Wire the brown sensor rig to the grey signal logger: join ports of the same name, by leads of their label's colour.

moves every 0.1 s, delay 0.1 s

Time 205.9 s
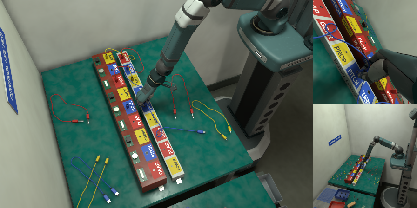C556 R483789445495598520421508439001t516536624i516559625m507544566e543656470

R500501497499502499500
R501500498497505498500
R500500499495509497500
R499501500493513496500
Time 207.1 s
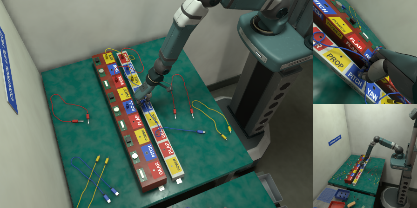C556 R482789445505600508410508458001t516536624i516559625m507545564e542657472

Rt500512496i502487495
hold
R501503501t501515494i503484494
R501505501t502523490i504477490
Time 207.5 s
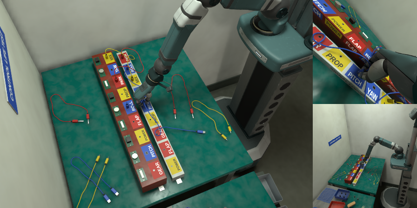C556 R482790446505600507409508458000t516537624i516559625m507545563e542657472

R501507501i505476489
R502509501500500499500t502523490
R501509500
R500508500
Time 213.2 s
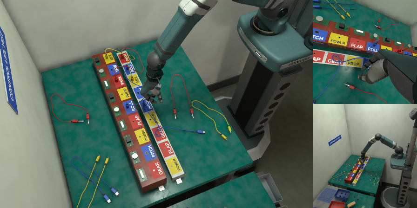C556 R498772436550585486415552510005t515532624i516560625m506543574e549645469

R519505490505514489500
R520506489506514490500
R519506489506514491500
R520507489507514491500
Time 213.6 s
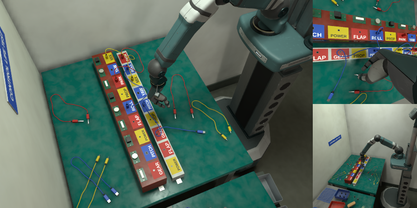C556 R507774431559578479429563532005t515532625i516560625m506543574e550648464

R521507489508513491500
R521507489509513491500
R520508489510513492500
R520509489511513492500
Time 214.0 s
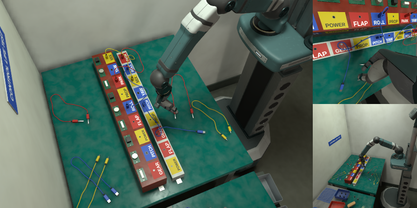C556 R518777426565572475449566556005t515532625i516560625m506543574e550653459

R520509489512512493500
R520509489513512494500
R520509489513512495500
R519510489514511496500
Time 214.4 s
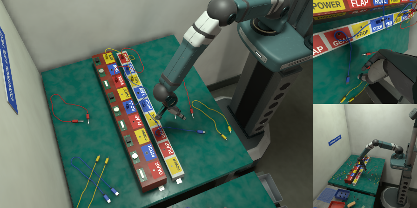C556 R526780421567570476465559573005t515532625i516560625m506543574e551660451

R519511490515510496500
R518512490515510497500
R517512490515509498500
R515512491515509499500
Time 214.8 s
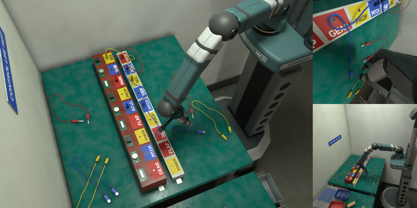C556 R535786416567572482483539591005t515532625i516560625m506543574e554670444

R513513493516509500500
R510514494516509500500
R507514496515508500500
R504510498509505500500
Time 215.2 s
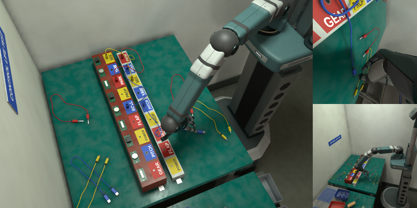C556 R541792413565575491496516599005t515532625i516560625m506543574e556684438

hold
hold
hold
hold
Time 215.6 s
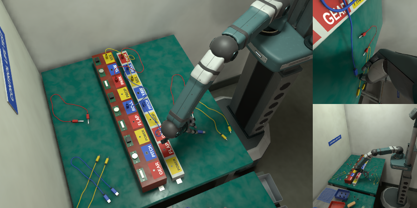C556 R542794413565576493499510599005t515532625i516560625m506543574e557690437

hold
hold
R499500501
hold
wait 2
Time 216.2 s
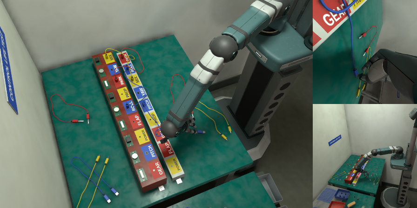C556 R541794413565576493499511599005t515532625i516560625m506543574e557690438

R506503504
R512506507500500501500
R513508508
R511510507500499500500
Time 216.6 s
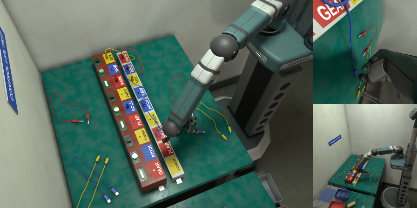C556 R544795415564576493498511599005t515532625i516560625m506543574e557688437

R507512505
R504511502
R502508501
R500505500
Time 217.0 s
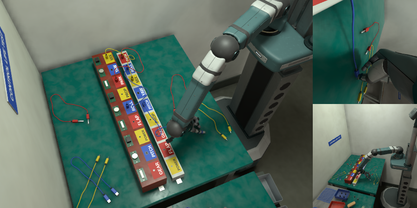C556 R547800417564576494497511599005t515532625i516560625m506543574e558689437

R500503498t501500500
R500502496
R500502495500499500500t502500500
R500502495t503500500
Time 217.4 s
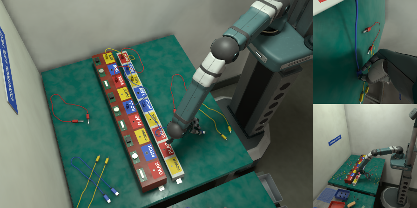C556 R547801416564576494497510599005t513532624i516560625m506543574e558691436

R500502496
R500502496
R500502496500499500500t502502500
R500502497501500500500
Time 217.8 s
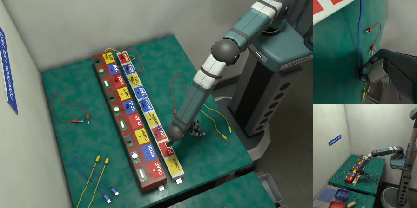C556 R547802414564577494496510599006t515531625i516560625m506543574e559693436

R500502497503502500500
R500502498506503500500
Rt501502499
hold
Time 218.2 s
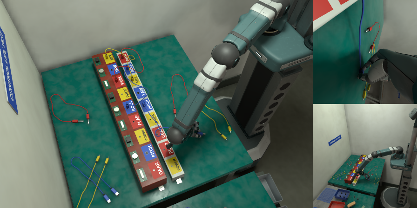C556 R547802413564577497498505600005t516533625i515561625m506543574e560698435

hold
Rt499504500i500495500
Rt499503500
Rt499498500i501495500
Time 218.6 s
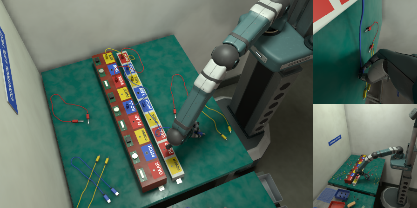C556 R547803413564577498498504600003t516534624i515561626m506543574e560699435

Rt500502499i501496498
Rt500506498i501492497m500500497
Rt501510497i502491496
Rt501508498m500500497
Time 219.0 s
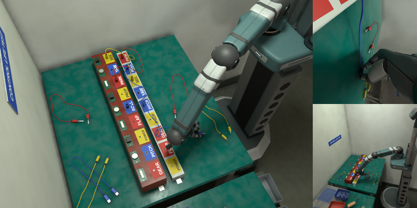C556 R547803413564577498498504600002t515534624i516559626m506544574e560699435

Rm500500497
Rm500500497
Rt501507498m500500497
Rm500500497
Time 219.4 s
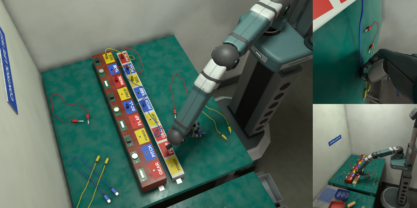C556 R547803413564577498498504600001t516536624i516559625m507544570e560699435

Rt501508497i501490497m500500497
R499500500m500500497
R499498500m500500497
R499494500m500500497
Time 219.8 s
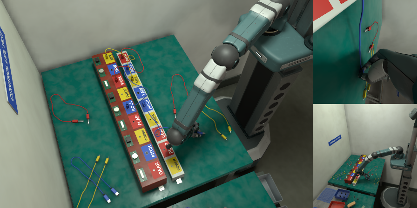C556 R547802413564577498498504600001t516535624i516558625m507544566e560699435

R500489500t501506499i501495499m500501498
R500485500t501504499i500498499
R500486500m500500501
R500493500t501504499i500497499m500500502
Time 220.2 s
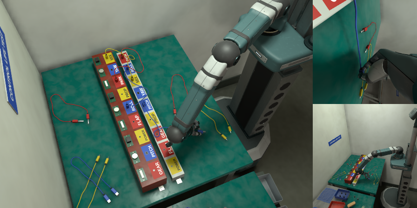C556 R547797413564577497499505600002t516535624i516559625m507545563e560694435

Rm500499503
hold
hold
R500493500495495497500
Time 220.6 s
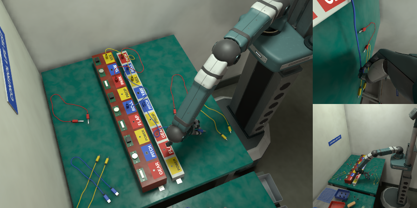C556 R547797413564577497498505600002t516535624i516559625m507544566e560692435

R499487499489491493500
R497486499487489492500
R497489499487489493500
R497491498488488493500
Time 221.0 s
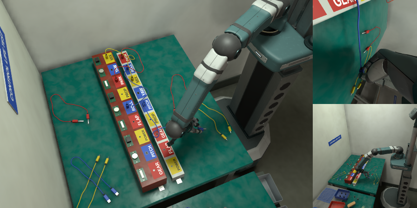C556 R546792412570571496488518598002t516535624i516559625m507544566e559686436

R497493497488488493500
R497494497488488493500
R497495497488487494500
R497496497488487494500
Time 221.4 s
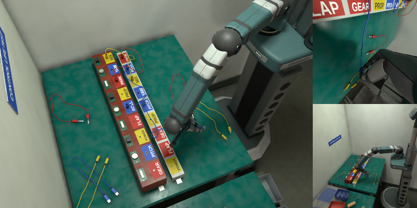C556 R545788411578562497474537589002t516535624i516559625m507544566e558682437

R496496496488487494500
R496497496489487494500
R496498496489487495500
R496498496489486495500
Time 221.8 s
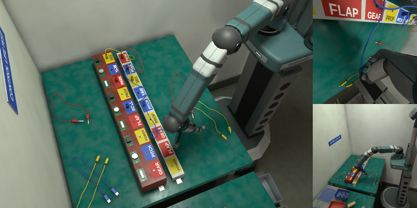C556 R544787410584554503461555574002t516535624i516559625m507544566e558680438

R496498496489486495500
R496499496489486495500
R496499496489486495500
R496499496490485496500
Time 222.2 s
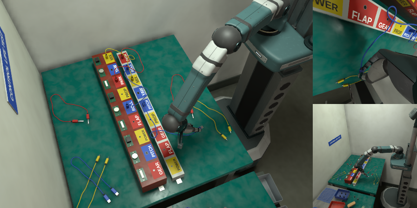C556 R542786408586548515452571551002t516535624i516559625m507544566e558679438

R496499496490485496500
R497499496490485496500
R496500495490485496500
R496500495491485496500
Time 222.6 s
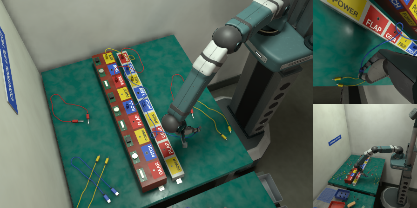C556 R541785407585546526448579531002t516535624i516559625m507544566e558679438

R496500496491484496500
R496500496491484497500
R496500495491484497500
R497500495491484497500
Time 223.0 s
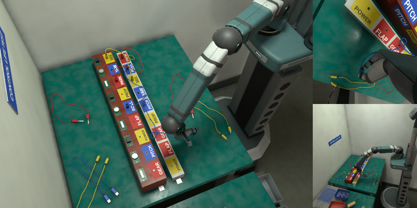C556 R539785405579546541448586503002t516535624i516559625m507544566e558680437

R497501495492484497500
R496501496492484497500
R496501496492484497500t499503499i501495498
R496501495492484498500
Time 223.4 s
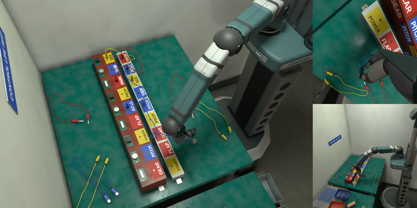C556 R537786403569548554455587480002t516535624i516559625m507544566e559681436

R497501495492483498500
R497501495492483498500
R496502495493483498500
R495502496493483498500
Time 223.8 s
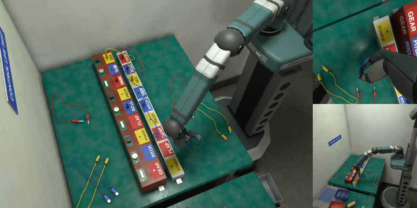C556 R535786401557553563464585462002t516535624i516558625m507544566e560681436

R496502496493483498500
R496502496493483499500
R496503495493483499500
R496503495494483499500
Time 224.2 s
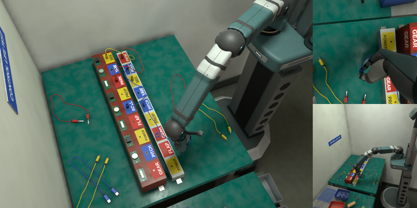C556 R532788400539559571480580444002t516535624i516558625m507544566e560681435

R495503495494483499500
R495503496494482499500
R495504496494482499500
R494505496494483500500
